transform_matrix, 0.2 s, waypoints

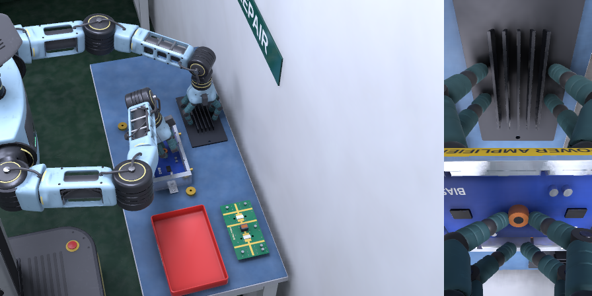R 482 -9 850, 32 1 -95, -1 100 0, 17, tips 18 -16 130, 19 17 130, -19 10 129, -19 -10 129. L 610 123 820, 0 0 -100, 100 1 0, 60, tips 19 38 131, 19 -38 131, -19 -38 131, -19 38 131. Base. Camera 254 -1244 2349, 19 61 -77, 96 -26 3
right matrix: -0.947 -0.013 0.320 0.482 -0.012 1.000 0.006 -0.009 -0.320 0.002 -0.947 0.850; gripper: 0.017; thumb: 0.018 -0.016 0.130; index: 0.019 0.017 0.130; middle: -0.019 0.010 0.129; ring: -0.019 -0.010 0.129
left matrix: -0.012 1.000 -0.001 0.610 1.000 0.012 0.004 0.123 0.004 -0.001 -1.000 0.820; gripper: 0.060; thumb: 0.019 0.038 0.131; index: 0.019 -0.038 0.131; middle: -0.019 -0.038 0.131; ring: -0.019 0.038 0.131
base: 0.000 0.000 0.000

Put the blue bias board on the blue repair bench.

right matrix: -0.947 -0.013 0.321 0.482 -0.012 1.000 0.006 -0.009 -0.321 0.002 -0.947 0.858; gripper: 0.002; thumb: 0.018 -0.011 0.129; index: 0.019 0.009 0.128; middle: -0.019 0.009 0.128; ring: -0.019 -0.008 0.128
left matrix: -0.012 1.000 -0.001 0.610 1.000 0.012 0.004 0.123 0.004 -0.001 -1.000 0.825; index: 0.019 -0.039 0.131; middle: -0.019 -0.039 0.131
